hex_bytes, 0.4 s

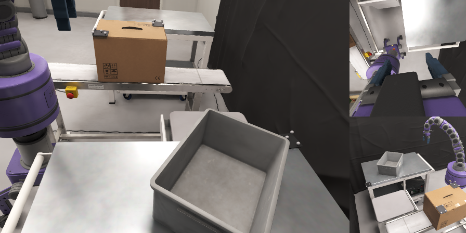R -258 204 620, 0 100 0, 18 0 -98, 94. Base. Camera 1000, 6 63 78, 99 -10 0

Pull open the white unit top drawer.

81681480C800800800000A8A7CE7FB
